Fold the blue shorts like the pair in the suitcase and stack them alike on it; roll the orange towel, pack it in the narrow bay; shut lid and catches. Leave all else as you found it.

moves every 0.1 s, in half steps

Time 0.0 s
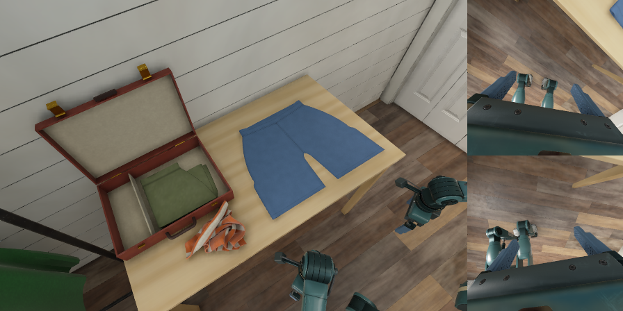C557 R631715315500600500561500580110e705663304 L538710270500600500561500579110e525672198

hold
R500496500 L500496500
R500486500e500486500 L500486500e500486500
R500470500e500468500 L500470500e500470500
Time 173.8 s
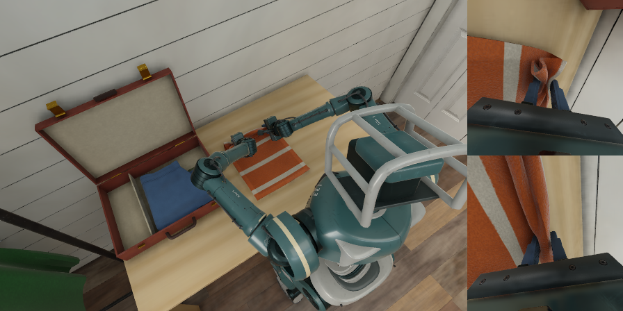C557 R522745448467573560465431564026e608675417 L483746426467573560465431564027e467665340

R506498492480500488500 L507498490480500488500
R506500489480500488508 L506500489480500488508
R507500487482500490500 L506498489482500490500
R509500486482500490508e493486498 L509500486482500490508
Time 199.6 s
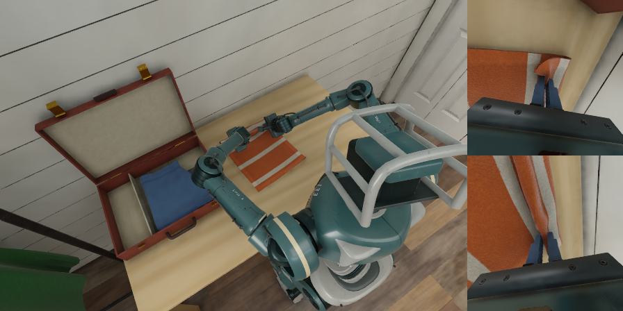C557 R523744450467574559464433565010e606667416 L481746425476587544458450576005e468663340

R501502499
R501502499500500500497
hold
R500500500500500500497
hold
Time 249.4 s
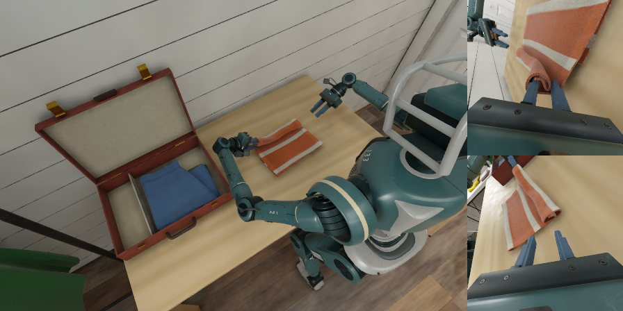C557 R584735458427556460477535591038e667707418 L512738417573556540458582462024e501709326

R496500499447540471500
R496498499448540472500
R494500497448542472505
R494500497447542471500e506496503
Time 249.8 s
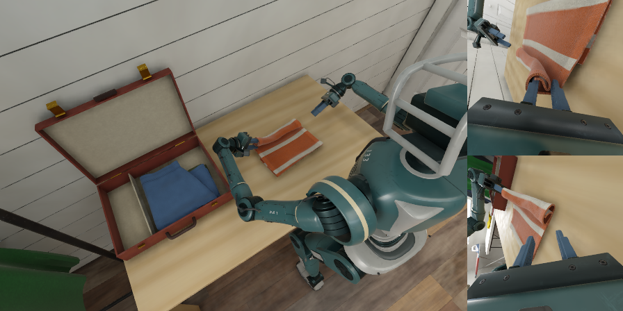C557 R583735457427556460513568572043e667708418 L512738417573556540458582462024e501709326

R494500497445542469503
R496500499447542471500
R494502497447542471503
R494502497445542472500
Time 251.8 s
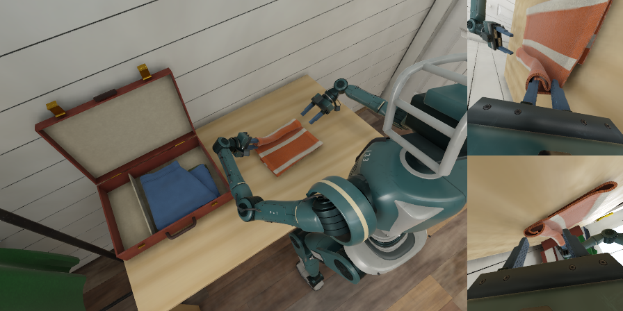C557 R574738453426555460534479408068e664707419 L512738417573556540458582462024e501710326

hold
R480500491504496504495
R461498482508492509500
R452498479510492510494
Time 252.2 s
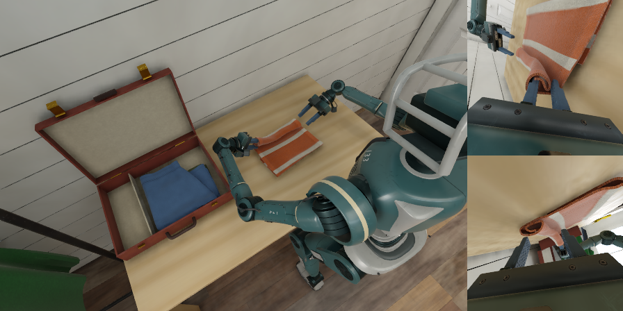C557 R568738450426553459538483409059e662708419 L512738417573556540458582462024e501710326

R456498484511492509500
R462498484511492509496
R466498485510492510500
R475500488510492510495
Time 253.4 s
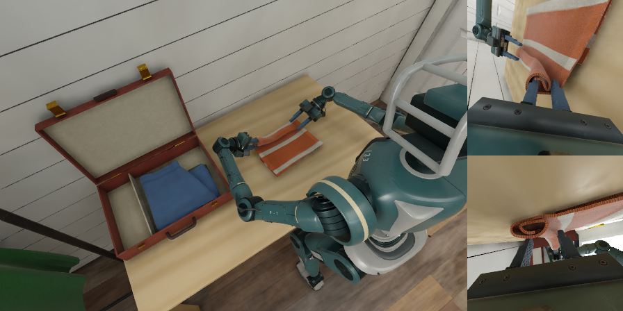C557 R558742446424550459548500412050e654711417 L512738417573556540458582462024e501710326

R500522500501498501500
R500516500
hold
hold
hold
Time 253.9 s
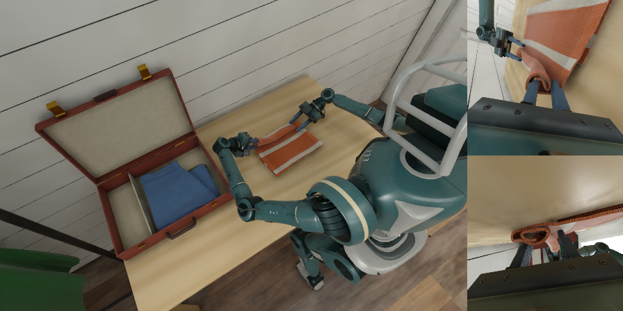C557 R558744446424550458548500412050e653711416 L512738417573556540458582462024e501710326

R499500504500500500494 L500504500500500500497
R496500510 L500510500501500501500
R494500511500500500494 L501514501501502501497
R494500508501500499494 L500512503501502501500
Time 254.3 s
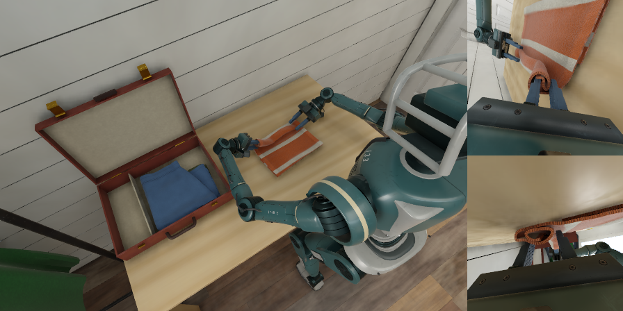C557 R557744448424550458548501412039e651711417 L512740417573556540457582463018e501710327

R494500508 L499510501
R496500507500500500494 L497508500503502500497
R496500507 L500508500503502500500
R497500506500500500494 L500506500
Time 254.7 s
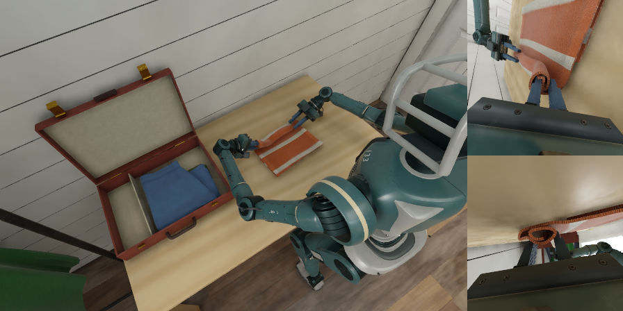C557 R556744450424550458548501412028e649710417 L512741418573555540456583465015e502710327

R497500506 L500504500501500501500
R499502504500500500494 L499502501503502503500
hold
R499500501500500500494
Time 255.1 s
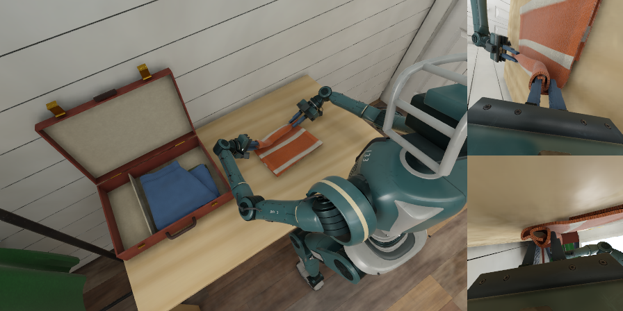C557 R556744450424550458548501413016e648709418 L512742418573556540455583466015e502710327

hold
R500502500500500500495
R500502500
R500502500499500499496
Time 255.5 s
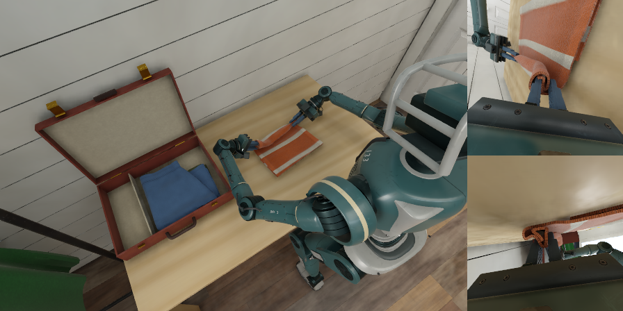C557 R556744451424550458548501412010e648709418 L512742418573556540455583466015e502710327

hold
R500502500
hold
R500502500500500500497
hold
R500502500500500500497
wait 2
R507502502 L499502499
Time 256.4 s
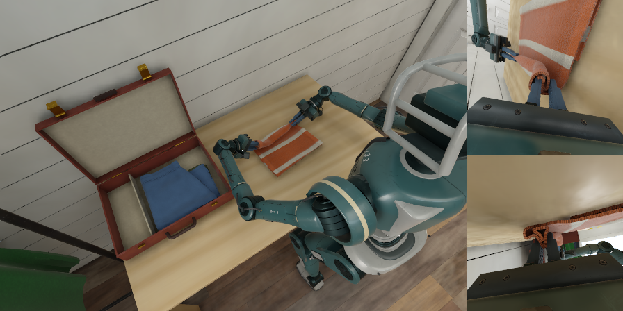C557 R556744451424550458548500412009e647709418 L512742418573556540455583466015e502710327

R513500504
R515500507 L497500497
R517500509
R517502509 L497500500
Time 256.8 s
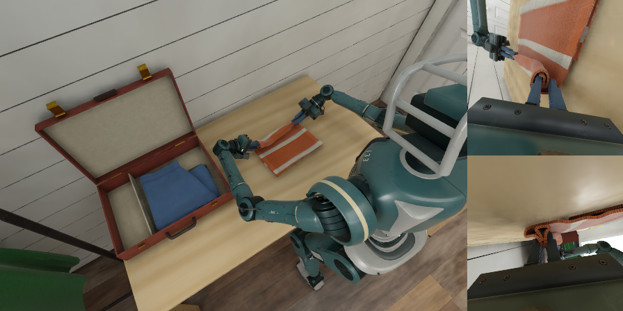C557 R559744452424550458548500413009e649709418 L511742417573556540455583466015e502710327

R517502509 L497502500
R517500509 L497500500
R517500509 L497500497
R517500509
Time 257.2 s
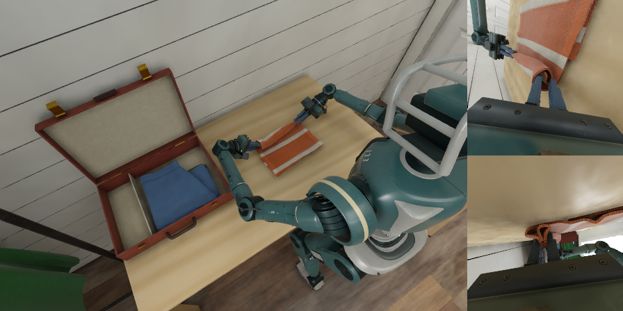C557 R562744454424550458548500413009e651708419 L511742417573556540455583466015e501710327

R515500507 L497502497
R515498507 L497500500
R514498509e514492506 L497500500
R508500506e510494504 Le494494497
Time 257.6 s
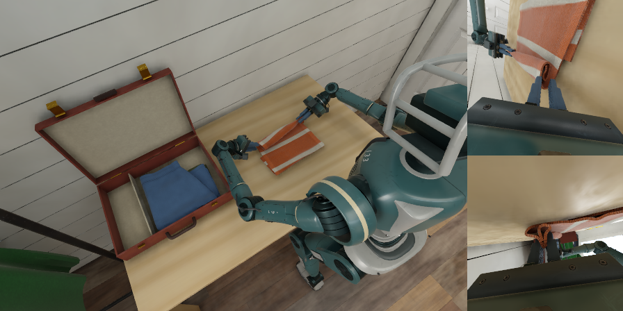C557 R565743455424550458548500412009e653708419 L510742417573556540455583466015e501710327

R503500503
hold
hold
L497486497493494496503
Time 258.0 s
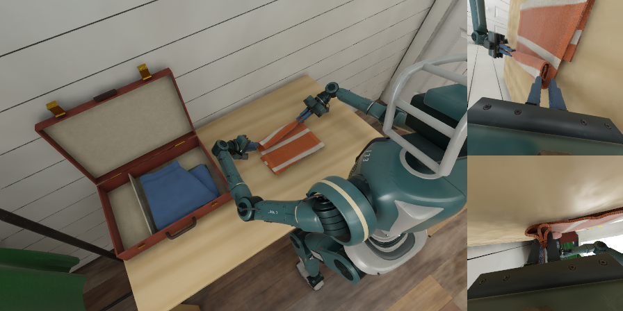C557 R565743455424550458548500412009e653707420 L510742417573556540455583466015e501709327

L494472494486488491505
L493468496483486491500
L494474497480486488500
L499482499466476480500
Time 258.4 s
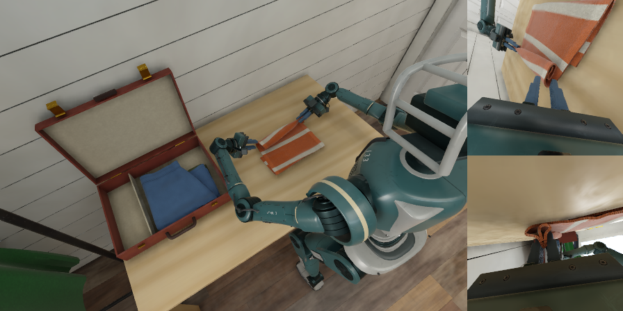C557 R565743455424550458548500412009e653707420 L509736416573556540467580450020e499708325

L501488499452464474504
L501492499445458469500
L500492500443456469500
L500494500443456469500
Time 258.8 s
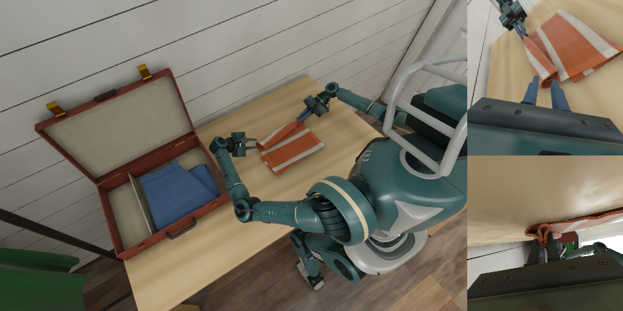C557 R565743455424550458548500413009e653707420 L509734416573556540502556417024e498708325

L501494501444456468504
L501496501444456468500
L501496501444456468500
L503496500443456469500
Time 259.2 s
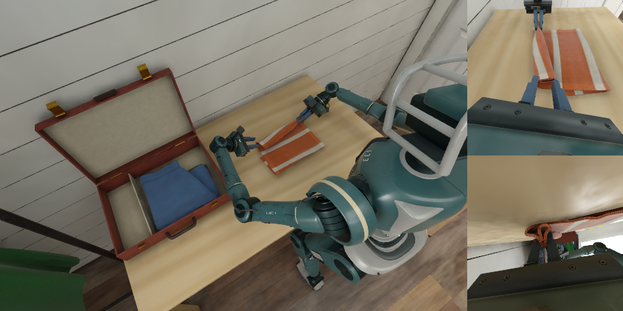C557 R565743455424550458548500413009e653707420 L509733416573555540539514409028e498707325

L503496500443456469504e493492496
L504496501444456468500
L504496501444456468500
L504500501444458468500
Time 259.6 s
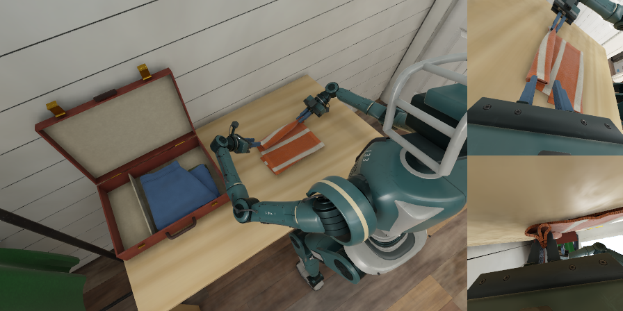C557 R565743455424550458548500412009e653707420 L510733416573556540564468430032e497706324

L503498503445458469504
L504500501444456468500
L504500501443456469500
L504500501444458468500
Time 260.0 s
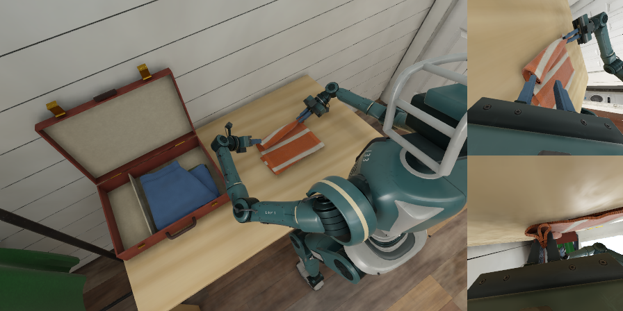C557 R565743455424550458548500412009e653707420 L511732416572556540568432472036e497706324

L504498501447458468505
L507500502447458468500
L507502502447460468500
L508500503445460466500e497496500
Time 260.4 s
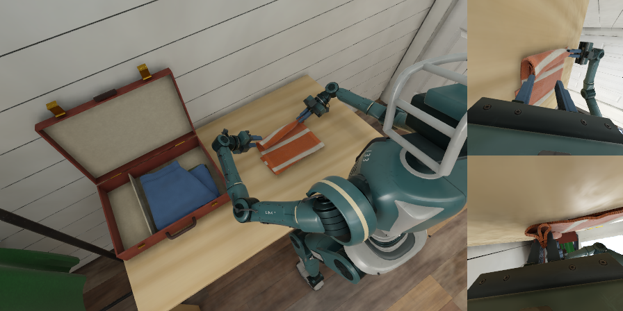C557 R565743455424550458548500413009e653707420 L512732417573555540551417520041e497706324

L510500504445458466505e496496499
L510500504447458468500
L511502503447460468500
L510502504445460466500
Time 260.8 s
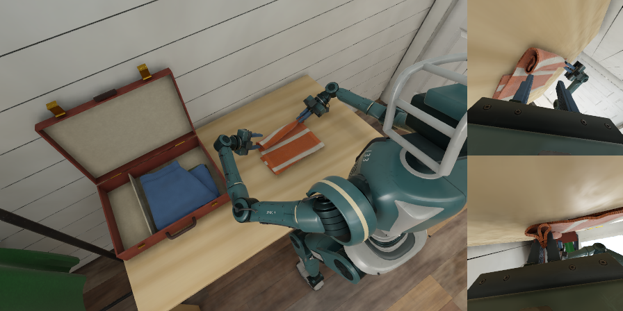C557 R565743455424550458548500413009e653707420 L515733418574554541519425563046e497706324

L511502506445460466505
L513500504445460466500
L514500506447462468500
L514502506445462466500
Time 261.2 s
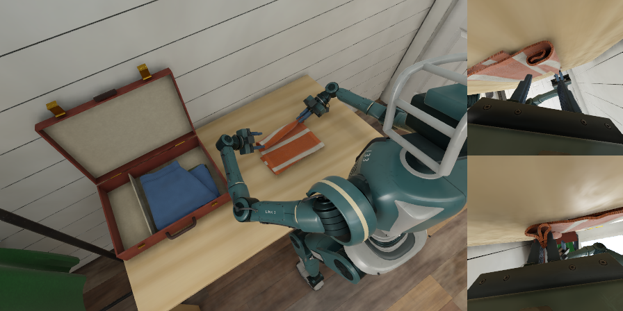C557 R565743455424550458548500412009e653707420 L517733419575552541483456588051e497706324

L514502506445462466505
L514504506445462466500
L514504506450464468500e497498500
L510502504466476480500
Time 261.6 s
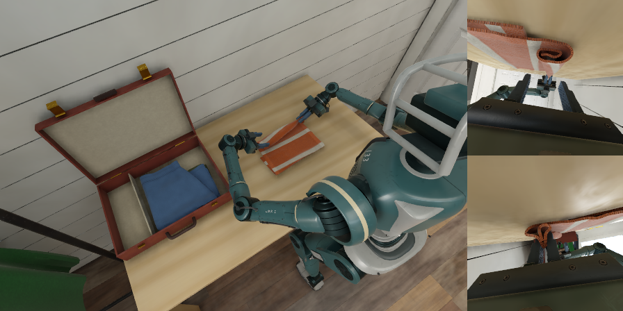C557 R565743455424550458548500413009e653707420 L520734420576550541454497589056e497706325

hold
hold
hold
L506508503500500500496
L514514506
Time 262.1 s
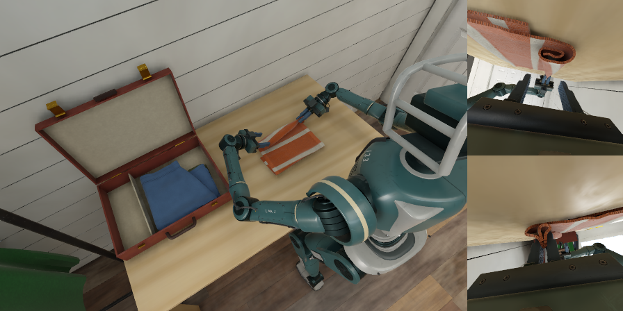C557 R565743455424550458548500413009e653707420 L521734420576550542452500588056e497706325

L517518509500500500494
L514516509500500500494
L511518506500500500494
L508520503
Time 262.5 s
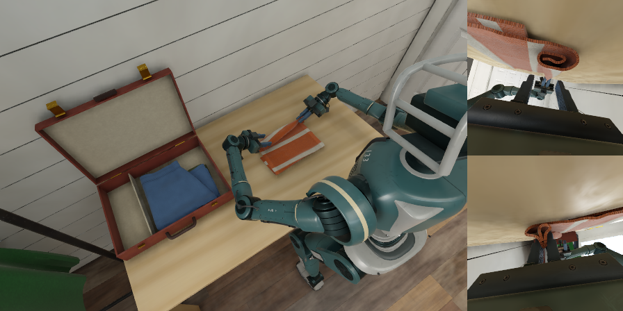C557 R565743455424550458548500412009e653707420 L524737422576550541452500588044e499708326

L504520501
L501520501
L501520501
L501520501
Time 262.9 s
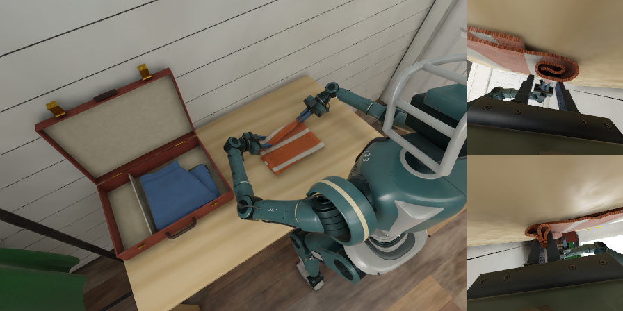C557 R565743455424550458548500412009e653707420 L525742422576550541452500588044e501709327

L500522500
L500522500
L500514500
hold
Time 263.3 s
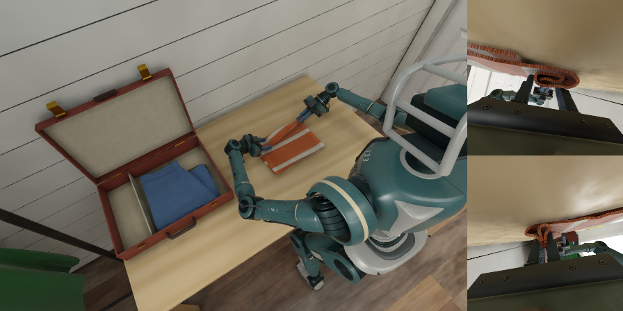C557 R565743455424550458548500412009e653707420 L525745422576550541452500588044e502710327

hold
L499502504500500500494
L494500508
L494500511500500500494
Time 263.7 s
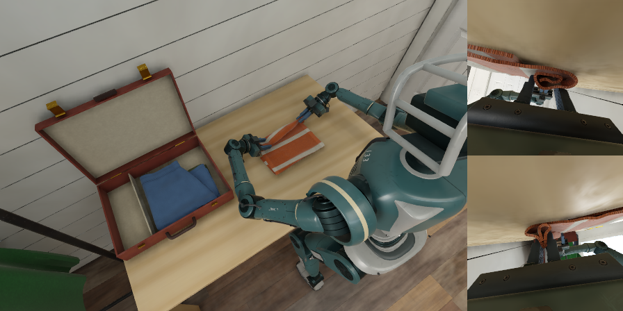C557 R565743455424550458548500412009e653707420 L524745423576550542452500588038e502710328

L496500510
L496502507500500500494
L496502507
L496502507499500501494
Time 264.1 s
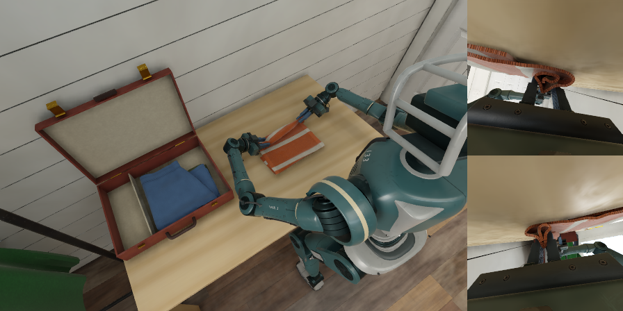C557 R565743455424550458548500412009e653707420 L523745425576550542452500588027e502709331

L496502507
L496502504499500501494
hold
L499502501500500500494
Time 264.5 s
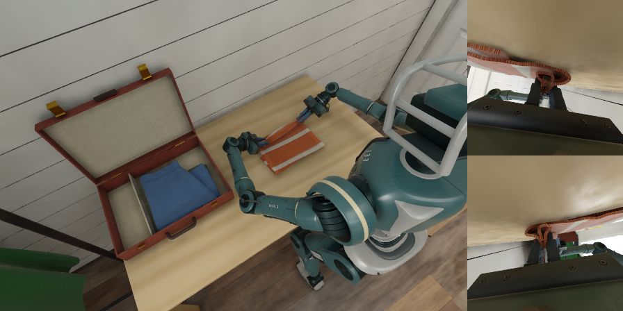C557 R565743455424550458548500412009e653707420 L523745426576550541452500588016e503709332

hold
L499502501500500500496
hold
L499502501500500500496
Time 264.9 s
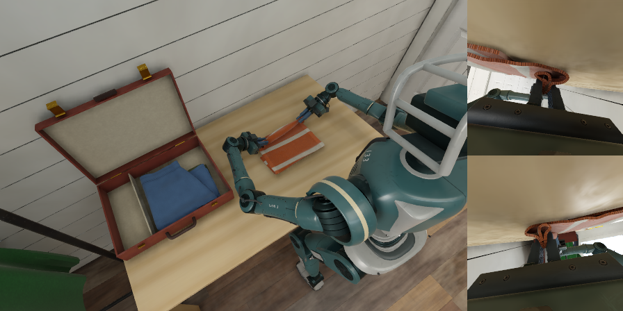C557 R565743455424550458548500412009e653707420 L522745426576550541452500588012e503708332

hold
hold
L500502500
L500502500499500501497
L500502500499500501497
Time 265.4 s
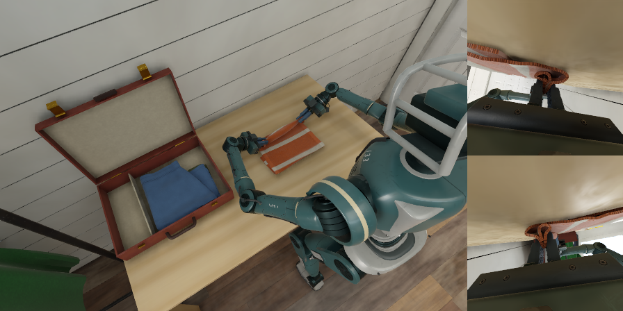C557 R565743455424550458548500412009e653707420 L522745426576550541453499588010e503708333

L500502500500500500497
L500502500500500500497
R500500500 L500502500500500500497
R503494500500500503500 L500496500500500497500
R504486499497500506500 L500488500503498494500
R506480497494500508500 L500482500503498492497
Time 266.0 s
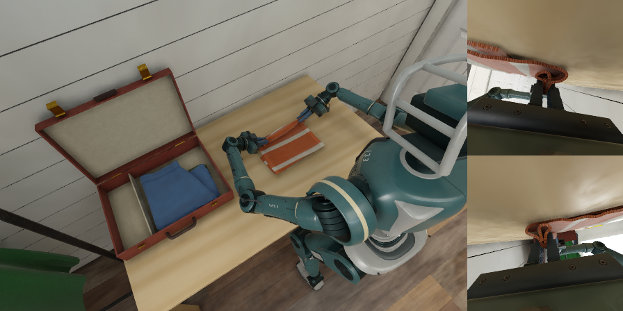C557 R566742455423548458549501413009e654707419 L522744426577548542452499588010e503709332

R506476497494500508500 L501476499504500490500
R509474497497500508500 L503470500506500492500
R510470496496500510500 L501470499506500492500
R509466494494502511500 L501466499504500490500
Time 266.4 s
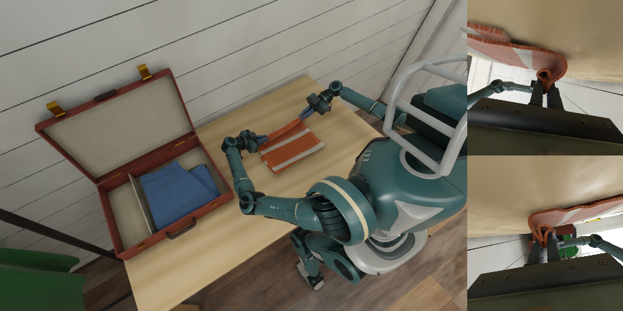C557 R567736454420541456549501413009e657708419 L523738426580541544452499588009e502709331

R507464493494502511500 L503464497506500489500
R509460492494500511500 L504458496506500489500
R513454490493500513500 L506454494507500487500
R514450489493500513500 L509450492507502487500
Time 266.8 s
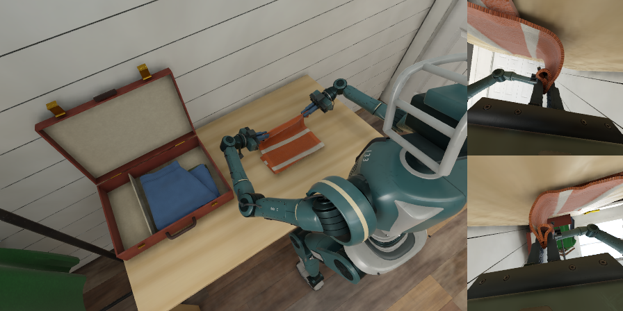C557 R569728452417533455548501412009e661709418 L524730425583533546452499588009e502709329

R514448489494500511497 L509446489506500489500
R513442488494500511500 L510440487506500489500
R514438486493500513500 L510438487507500487500
R516434485493500513500 L512436486507500487500e489496483
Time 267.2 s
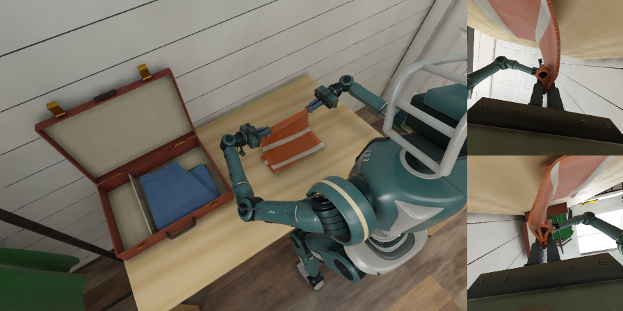C557 R572716449415524453548501412008e665710416 L526718423585524547452499588009e501710326

R516436485494500511500 L512436486506500489500
R510458490496500507500 L507458490
hold
R501500501499500501500
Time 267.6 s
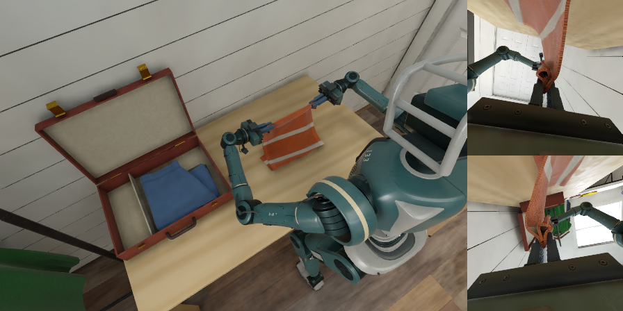C557 R574707447414518453548500412008e668710416 L528709421586518547452499588009e499709323

L497500500501500499500
L499500499
hold
hold
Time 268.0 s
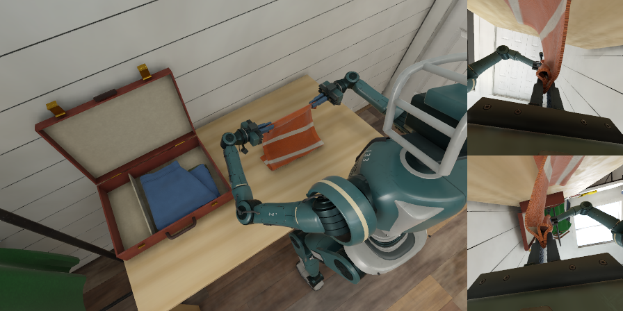C557 R574707447414518453548500412008e668710416 L528709421586517547452499588009e499710323

hold
hold
R501500501521496513500 L499500501517504509500
R501498501541492528500 L500500500534508515500
R501500501549490533500 L500498500542508518500
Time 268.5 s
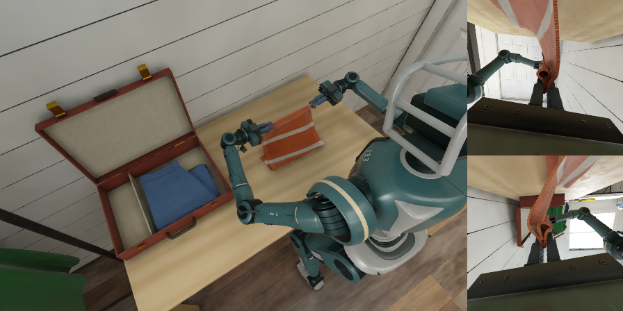C557 R574707447413515453550522416008e668711415 L528709421587516547456482588009e500710324

R501500501550492532500 L499498499543508519500
R500498500550492532500 L499498499543506519500
R500498500550492532500 L500498500545506518497
R500500500550492532500 L500498500545506518500
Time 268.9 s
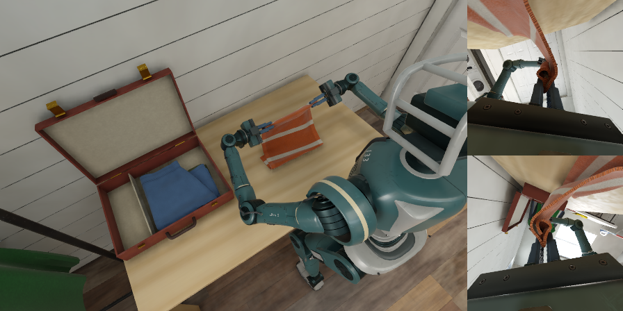C557 R574707447413513453544561434008e666713413 L528708421587512548464450578008e503712324

R501498501550492532500 L500498500543506519500
R500498500552492533500 L499498499545506523500
R500498500555492531500 L500498500548506526500
R500498500556492529500e497502500 L500498500549506528500
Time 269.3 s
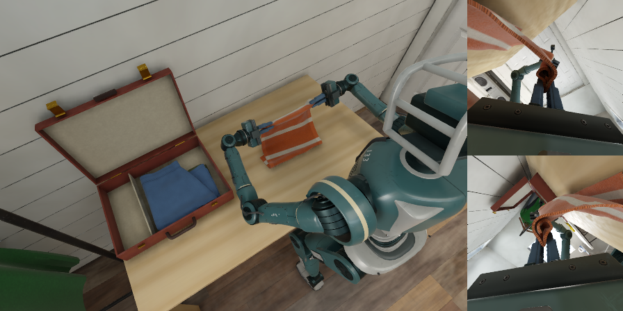C557 R574707447413511452530589465008e663715412 L528708421587511548478422558008e505714325

R501496501555494531500 L500498500548506526500
R503498500555494531500 L499498499548506526500
R501498499556492529500 L500498497549506528500
R501498499556492529500 L501496499549506528500
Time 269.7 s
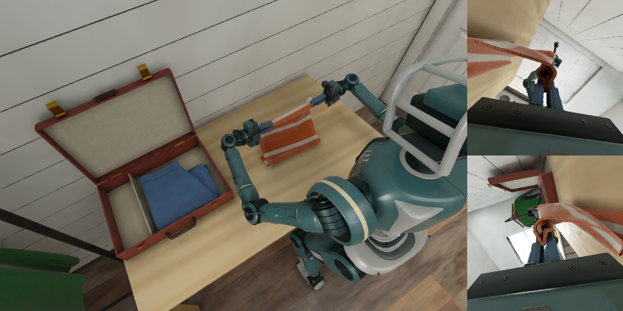C557 R574706447413511452510599505008e662716411 L528708421587511548497404527008e506715326

R501498499555492531500 L501498499548506526500
R501498499555492531500 L500498497548506526500
R501498499557494531500 L500496497549506528500
R501498499557494531500 L501496499549506528500
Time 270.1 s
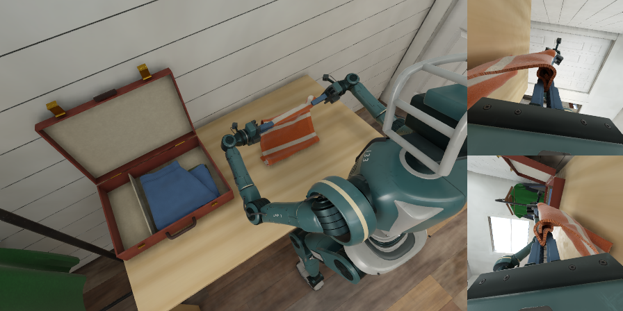C557 R574706447413510452487589543007e661717410 L528707421587511548516402492007e508717326

R501498499555492531500 L501498499549506528500
R501498499555492531500 L500498497548506526500
R501498499556494529500 L500498497548506526500
R503498497556494529500 L500498497549506528500
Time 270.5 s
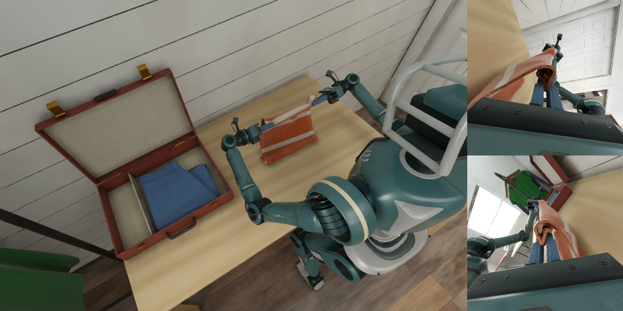C557 R575706446413510452468561573007e659718409 L528707420587510548533415459007e509718327

R503496497555494531500 L500496497549506528500
R503498497555492531500 L501496496548506526500e500498500
R503498497556492529500 L501498496548506526500
R503496497556494529500 L500498497549506528500
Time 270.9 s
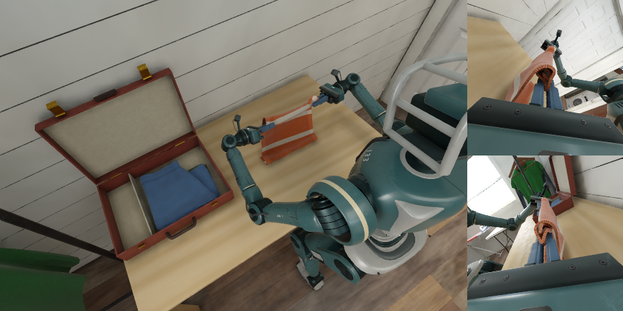C557 R575705446413510452454520587007e658719408 L529706420587510548545442432007e510718327

R503498497555494531500 L500498497549506528497
R503498497555492531500 L501496496549506528500
R501498499556492529500 L501498496548506526500
R503496497556494529500 L501496496548506526504
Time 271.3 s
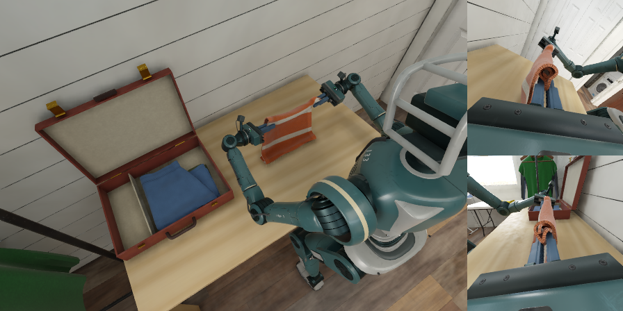C557 R575704445413510452451475583007e657719407 L529706419587510548549479415006e512719327

R501498496555494531500 L501496496549506528500
R501498496555494531500 L501496496549506528500
R503496497556494529500 L501498496548506526500
R504496496556494529500 L501498496548506526500
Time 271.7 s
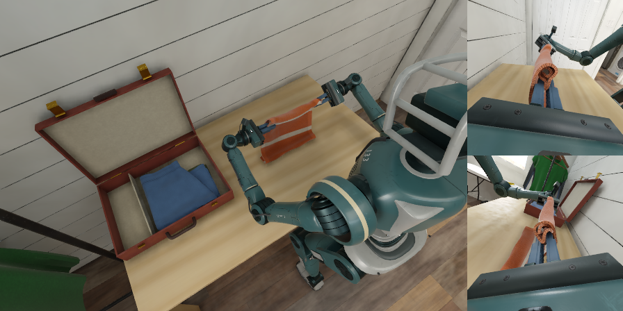C557 R576704444413511452458435563007e656720406 L529705418587510548545518413006e513720327

R503498494556492529500 L501496496549504528500
R501498496555492531500 L501496496549504528500
R503496497555492531500 L501498496548506526500
R503496497556494532500 L501496496548506526500
